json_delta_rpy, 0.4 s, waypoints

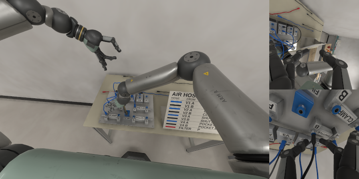R 498 159 944, 38 26 -89, -57 82 -1, 29, tips 0 -25 145, 23 100 132, 0 22 146, -23 102 130. L 566 153 1322, 21 -76 -61, 14 -59 79, 29, tips 0 24 145, 23 -103 129, 0 -22 147, -23 -101 130. Base. Head 6 49. Camera 133 11 1554, 65 6 -76, 10 -99 0

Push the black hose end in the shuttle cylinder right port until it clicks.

{"right": {"position": {"x": 0.0, "y": 0.2, "z": 0.5}, "rotation": {"roll": -0.5, "pitch": 0.0, "yaw": 0.6}, "grip": 0.15, "thumb": {"thumb_x": 0.0, "thumb_y": 5.0, "thumb_z": 0.0}, "index": {"index_x": 0.0, "index_y": 3.0, "index_z": -3.0}, "middle": {"middle_x": 0.0, "middle_y": -5.0, "middle_z": 0.0}, "ring": {"ring_x": 0.0, "ring_y": 1.9, "ring_z": -1.3}}, "left": {"position": {"x": 0.1, "y": 0.5, "z": 0.6}, "thumb": {"thumb_x": 0.0, "thumb_y": -0.4, "thumb_z": -0.1}, "index": {"index_x": 0.0, "index_y": 0.6, "index_z": 0.3}, "middle": {"middle_x": 0.0, "middle_y": 1.4, "middle_z": -0.9}, "ring": {"ring_x": 0.0, "ring_y": -1.2, "ring_z": -1.1}}, "base": {"forward": -0.2, "left": -0.2, "turn_left": 0.0}, "head": {"pan": 0.1, "tilt": -0.1}}
